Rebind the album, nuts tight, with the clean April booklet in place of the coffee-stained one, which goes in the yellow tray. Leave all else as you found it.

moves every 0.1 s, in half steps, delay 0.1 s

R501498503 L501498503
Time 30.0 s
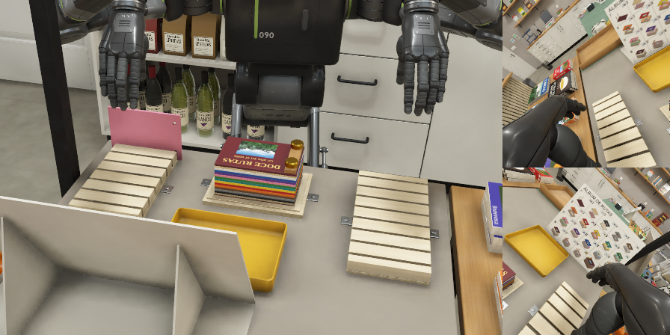C533 R451629516500600500497500400096t515488623i521606624m504606625r487607622l472604602e401621585 L573623506500600500504500600096t515512623i521394624m504394625r487393622l472396602e635612565

R504498500 B500500499
R510498498500498500500 B500499497
R517498493 B500499493
R522498489500496500500 B499498489
R530498486500494500500 B499498487
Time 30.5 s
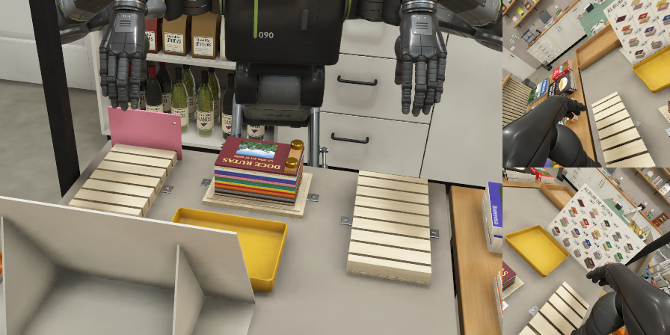C533 R451629516500600500497500400096t515488623i521606624m504606625r487607622l472604602e401621585 L572623505500600500504500600096t515512623i521394624m504394625r487393622l472396602e634612564

R537496485500492500500 B499497484
R544496480498492499500 B499497482
R546498476498492499500 B499496480
R548498477500490500500 B499496479
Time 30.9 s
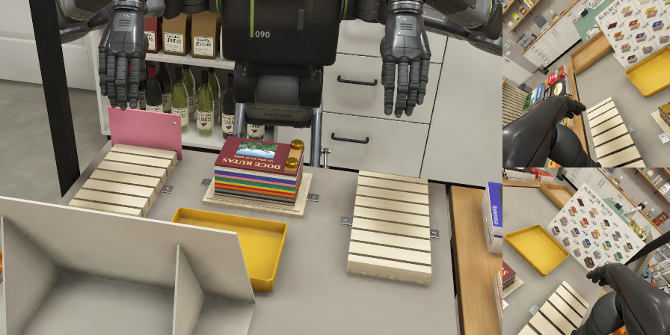C533 R451629516500600501496501400096t515488623i521606624m504606625r487607622l472604602e401621585 L565623504500600500509500600096t515512623i521394624m504394625r487393622l472396602e629612559

R550498476500490500500 B499496478
R552498477500490500500 B499496478
R552498477498492499500 B499496479
R548496477497492501500 B499497480
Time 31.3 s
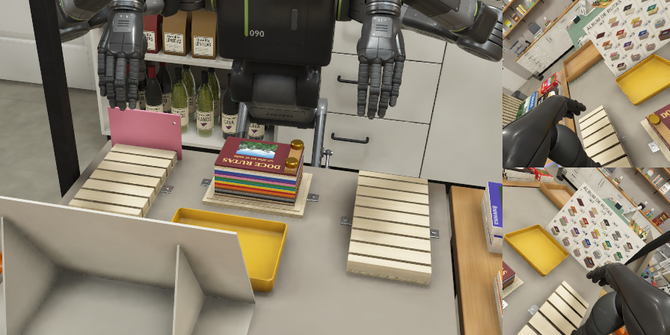C533 R450629516500600501496501400096t515488623i521606624m504606625r487607622l472604602e401621587 L553623502500600500516500599096t515512623i521394624m504394625r487393622l472396602e621612553

R544498480499492502500 B499497481
R540498483500492500500 B499497483
R534498486500494500500 B499497486
R526498489500496500500 B499498489
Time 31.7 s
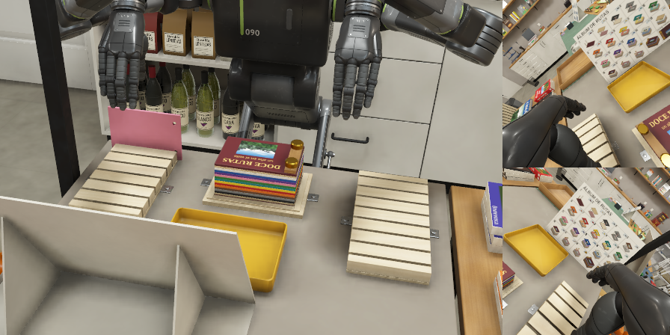C533 R451629516500600500496500400096t515488623i521606624m504606625r487607622l472604602e402620588 L543623501500600500522500598096t515512623i521394624m504394625r487393622l472396602e615612548

R520498492500496500500 B499498492
R512498495 B500499495
hold
R502498501
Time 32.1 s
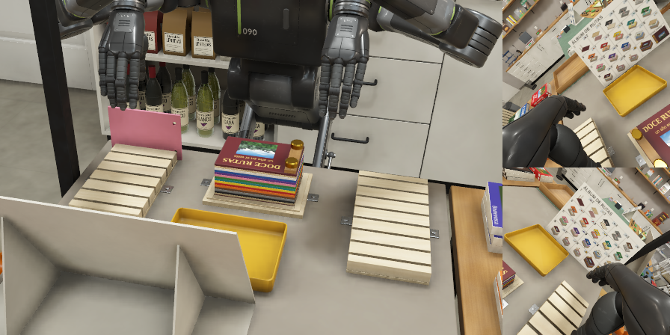C533 R451629516500600501496501400096t515488623i521606624m504606625r487607622l472604602e402620589 L539623501500600500524500597096t515512623i521394624m504394625r487393622l472396602e611612546

hold
hold
hold
hold
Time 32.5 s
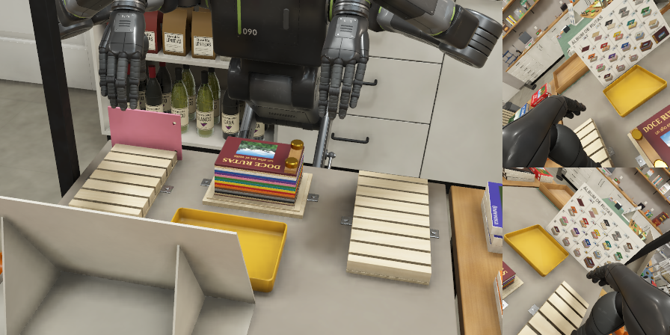C533 R451629516500600501496501400096t515488623i521606624m504606625r487607622l472604602e402620588 L539623501500600500524500597096t515512623i521394624m504394625r487393622l472396602e611612546

hold
Rt509505502i500504498m500501500
Rt540529500i501512494m500511498r500505499l500501499
Rt558560485i504528483m500526493r498515494l497504497
Rt547583465i505535474m500534486r497523488l493512491
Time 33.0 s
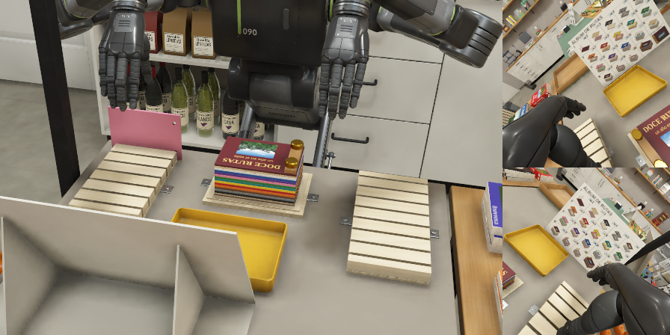C533 R451629516500600501496501400093t542504625i521611622m504614624r487610621l472604603e402620588 L539623501500600500524500597096t515512623i521394624m504394625r487393622l472396602e611612546

Rt505586453i505528476m501528485r496526484l490518485
Rt481559465i502513487m501516488r497517488l491515485
Rt483526484i501505494m500509492r498513488l494510489
Rt490506498i498497503m500502498r499507493l498503496
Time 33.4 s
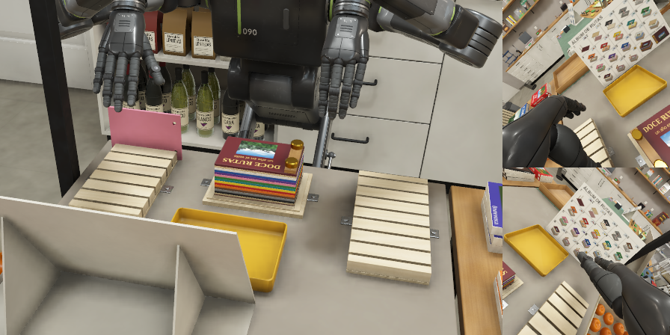C533 R451629516500600501496501400030t564599577i526640601m505647608r483638605l462620589e402620588 L539623501500600500524500597096t515512623i521394624m504394625r487393622l472396602e611612546

Rt496492507i493474519m499476514r500490507l499500500
Rt491478512i490442526m499421513r503441520l503470517
Rt482465510i493427518m501405480r506405494l512431509
Rt470457499i498444504m503429453r507418459l516423477
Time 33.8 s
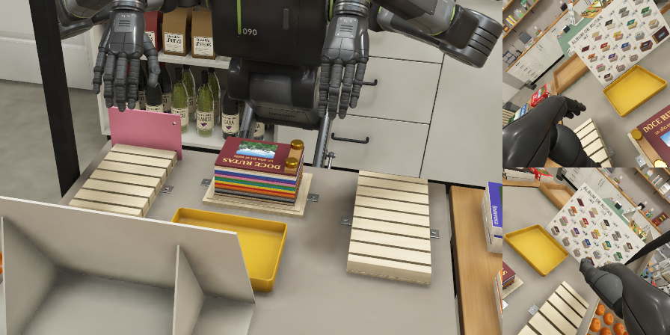C533 R451629516500600501496501400000t553587587i517595627m503592624r485602619l463604600e402620588 L539623501500600500524500597096t515512623i521394624m504394625r487393622l472396602e611612546

Rt473465495r501459453l511451460
Rt483480494m501494482r501492470l507485466
Rt492490498m500499494l503499486
Rt497498498r500500495l501500494
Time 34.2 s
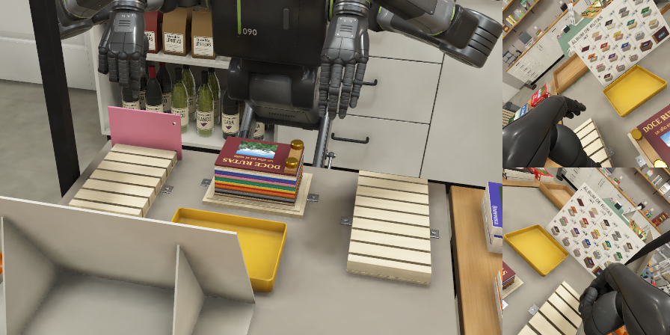C533 R451629516500600501496501400000t525548583i517555626m506544577r490540571l477538565e402620588 L539623501500600500524500597096t515512623i521394624m504394625r487393622l472396602e611612546

Rt498497498i501494498 Lm500503500
Li498500500m500520498r500513502l500503502
Rt499499499i500496499 Li496500500m500547483r500546492l502524507
Ri500498499 Li495500500m502555459r502561468l506556494
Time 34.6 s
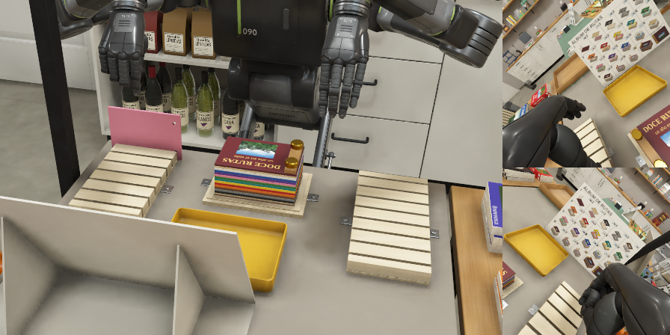C533 R451629516500600501496501400000t522544580i517549625m506544574r490540566l478538559e402620588 L539623501500600500524500597096t515512623i520394624m504408624r487402623l472398604e611612546

Ri500499500 Lm502538455r503548450l507560465
Li498500500m502514468r502520455l504536454
Ll501508468
Lr500500492l500499486
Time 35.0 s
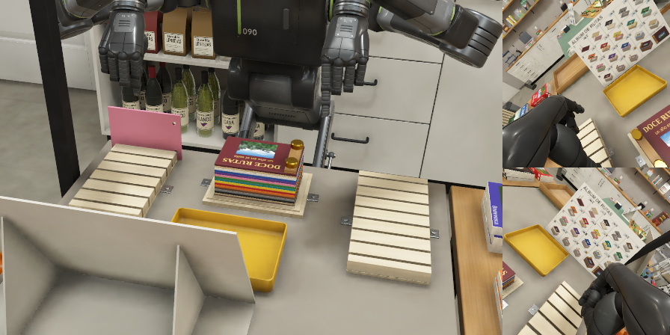C533 R451629516500600501496501400000t521544580i517548625m506544574r490540566l478538559e402620588 L539623501500600500524500597071t515512623i516395624m506456576r490460571l478462568e611612546

Lt500499500i500501500r500499498
L498502508500502500500t500496501i500504501r500499499l501500497
L494510515500504500500t500496501i500504501
L488524528500510500500t500494502i500506502
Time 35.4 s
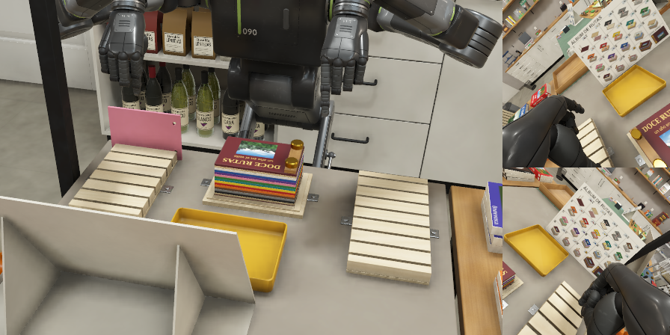C533 R451629516500600501496501400000t521544580i517548625m506544574r490540566l478538559e402620588 L539624502500600500525500597068t515510624i515397625m506456574r490460566l479461560e612612546

L483538543500514500500t500485503i500515503m500500498r500500498l500500498
L475552557500520500500t500496500i500505500m500501500r500501500l500500499
L471560566500522500500t500494499i500506499m500500501
L470562568500522500500t500496497i500505493m500500501r500500501l500500501
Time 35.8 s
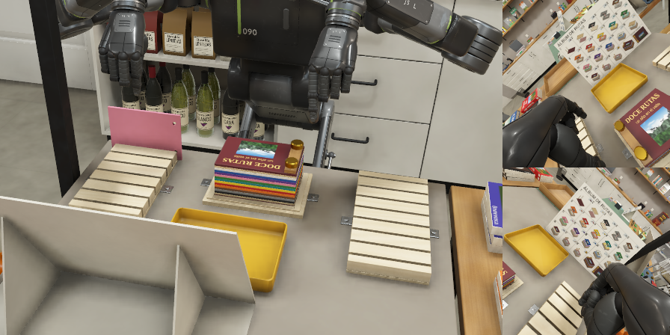C533 R451629516500600501496501400000t521544580i517548625m506544574r490540566l478538559e402620588 L535632510500600500535500594053t515500626i515408626m506457574r490460565l478461559e614616547

L473556561500520500500t500492493i500509488
L481542546500516500500t500490487i500504492
L488528532500512500500t499497493i499503492
L494512517t500497493i500503494
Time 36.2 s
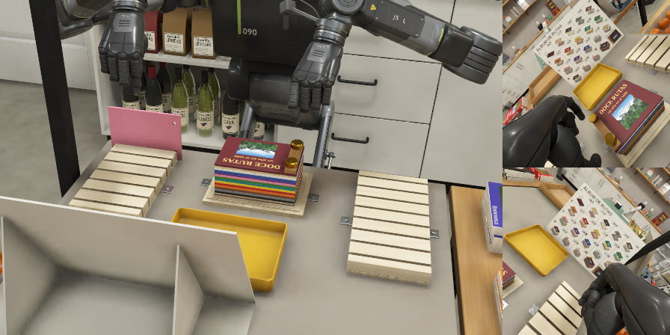C533 R451629516500600501496501400000t521544580i517548625m506544574r490540566l478538559e402620588 L530643521500600500547500588038t516489616i516416616m506456575r490460566l478461560e615622548

L498504508t500495498i500505498m500500499r500500499l501500499
Lt500498497i500500499m500500499r500499500l501500500
Lt500497499i500502500r500500499
Lt500494499i501506498m500500498r500500498l500500498
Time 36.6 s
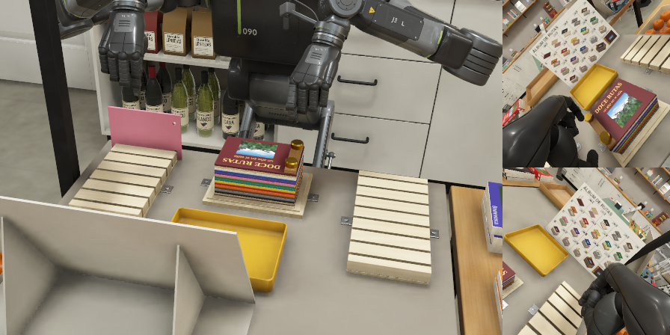C533 R451629516500600501496501400000t521544580i517548625m506544574r490540566l478538559e402620588 L530644522500600500548500588033t515486612i515420612m506456574r490460566l479461559e616623549

Lt500490498i501510497m500500497r500500497
Lt500503499i500497500m500500499r500500499l500500499
L498496504t500506498i499493500m500500502r500500502l500500502
Lm500500503
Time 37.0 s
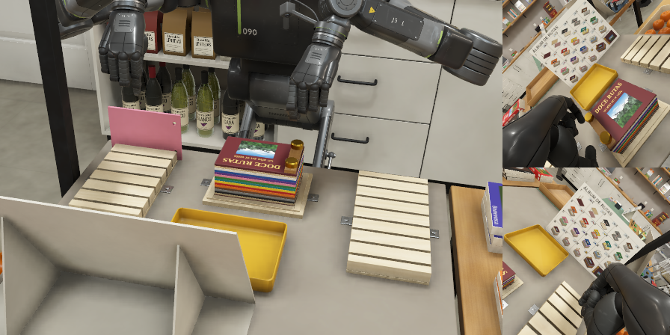C533 R451629516500600501496501400000t521544580i517548625m506544574r490540566l478538559e402620588 L530644522500600500548500588024t515480610i516427610m506456571r490460564l479461558e616623549

hold
L501496503
hold
hold
R513502505 L501500503500502500500i500501500
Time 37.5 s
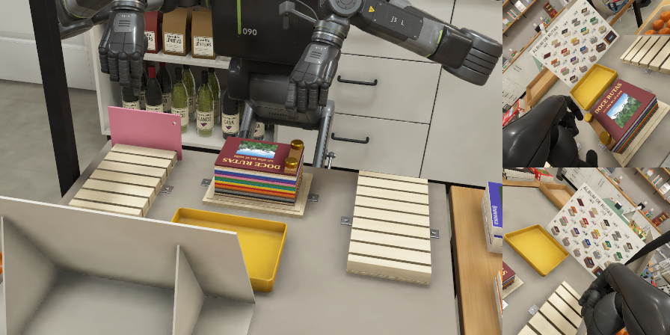C533 R451629516500600501496501400000t521544580i517548625m506544574r490540566l478538559e402620588 L529644523500600500548500588034t515487609i515419610m506456574r490460566l478461560e616622548

R530506507 L499502502500504500500t500499499i500501499
R558514510 L500504500500506500500
R581520513 L500504500500508500500t500499499
R602526516 L499506502500510500500t500499499i500501498
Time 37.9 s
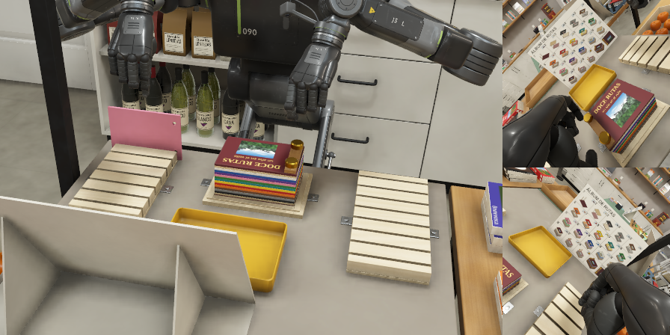C533 R455630517500600501496501400000t521544580i517548625m506544574r490540566l478538559e404620586 L529644523500600500550500587033t515486609i515420610m506456574r490460566l478461560e616623549

R610528518498498499500 L499508502499514502500t501498498i501502498
R610530518492490498500 L499512502499518502500t500496500i500503500m500500499
R604532520484480496500 L497514501500520500500t500498499i500502500m499500500
R583532518473468491500e510550498 L497516501500522500500t500497499i500503499m500500499
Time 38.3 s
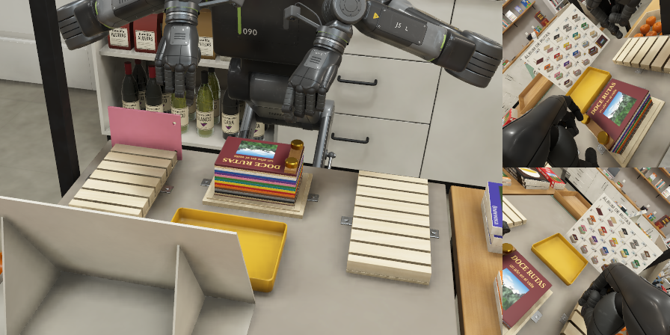C533 R477637520500600499499499400000t521544580i517548625m506544574r490540566l478538559e414622578 L529646522500600500558500581029t516483607i516422608m506456574r490460566l478461560e618624550

R559530517466458487500 L495520502500526500500t501493498i501507497m500500498r500500497l501500498
R539526516460454486500 L495520502500526500500t500498500i500501500m501500500r500500501l501500500
R531524514460454486500 L495520502500526500500t501495499i501505499m500500499r500500499l500500499e511506510
R529524513460452486500 L497518501500524500500t500502500i500500501m500500502r500500501l500500501
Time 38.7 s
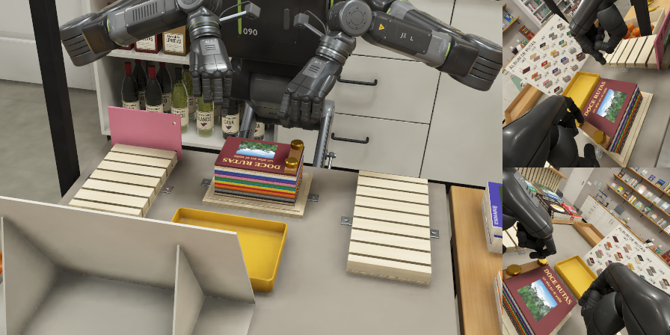C533 R492643522509597479523477406000t521544580i517548625m506544574r490540566l478538559e412632581 L529650522500600500571500570021t516478606i517428606m506456573r490460565l479461559e620627552

R530526511462454487500 L497516501500522500500t500501500i500502500m500500501
R529534504468462488500 L497514501500520500500t500495499i501506499m500500499r500500498l500500499
R527542496475472492500 L497510501500516500500t500498501i500501501m500500501r500500501l500500501
R523548490 L497506501499512502500t500498500i500503500m500500499r500499500l501500500
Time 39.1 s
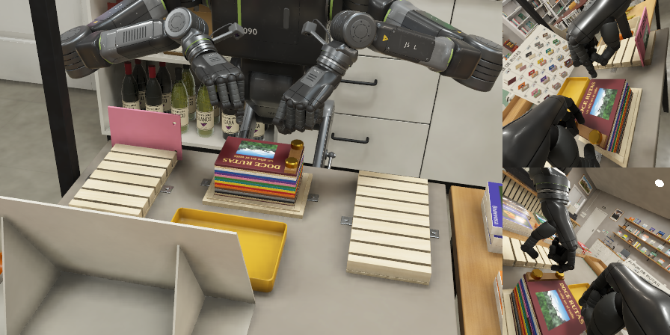C533 R498647523525589462545454423000t521544580i517548625m506544574r490540566l478538559e406643591 L528654522500600500580500560021t516479606i517429607m506456574r490460565l479461559e621628553

R523546487495494497500 L499504502500510500500t500502501i499497501m500500501r500500501l501500501
R518538487 L499504502500506500500
R512530490 L499502502500504500500r500500501
R506516496
